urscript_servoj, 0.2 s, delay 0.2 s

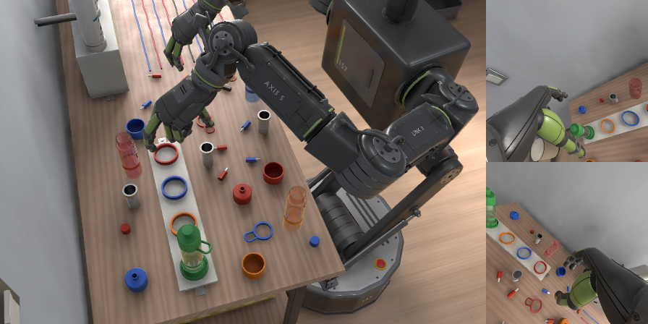R joints 116 61 -92 128 79 -84 67, 422 -214 301, -1 0 -100, 100 0 -1, 54, tips 16 15 124, 24 84 126, 6 86 125, -10 40 65, -21 40 58. L joints 111 22 -79 84 75 -93 60, 550 59 393, 0 0 -100, -100 1 0, 96, tips 15 12 123, 24 -105 124, 6 -106 125, -10 -40 67, -21 -39 59. Torso joints 414. Base. Camera 700 644 1120, -25 -53 -81, -90 43 0
servoj([2.0285, 1.0726, -1.6061, 2.2401, 1.3772, -1.4735, 1.1776]) # right
rq_move(111) # right
set_thumb([0.016, 0.015, 0.124]) # right
set_index([0.024, 0.084, 0.126]) # right
set_middle([0.006, 0.086, 0.125]) # right
set_ring([-0.010, 0.040, 0.065]) # right
set_little([-0.021, 0.040, 0.058]) # right
servoj([1.9378, 0.3868, -1.3829, 1.4721, 1.3049, -1.6184, 1.0493]) # left
rq_move(0) # left
set_thumb([0.015, 0.012, 0.123]) # left
set_index([0.024, -0.105, 0.124]) # left
set_middle([0.006, -0.106, 0.125]) # left
set_ring([-0.010, -0.040, 0.067]) # left
set_little([-0.021, -0.039, 0.059]) # left
set_torso([0.414])
set_base([0.000, 0.000, 0.0000])

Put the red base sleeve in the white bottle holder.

servoj([1.8933, 0.8447, -1.7031, 2.3150, 1.1527, -1.4513, 1.5080]) # right
rq_move(79) # right
set_thumb([0.015, 0.006, 0.124]) # right
set_index([0.024, 0.087, 0.126]) # right
set_middle([0.006, 0.087, 0.125]) # right
set_ring([-0.010, 0.041, 0.066]) # right
set_little([-0.021, 0.040, 0.059]) # right
set_index([0.024, -0.106, 0.124]) # left
set_middle([0.005, -0.106, 0.125]) # left
set_ring([-0.010, -0.041, 0.066]) # left
set_base([0.000, 0.000, 0.0001])
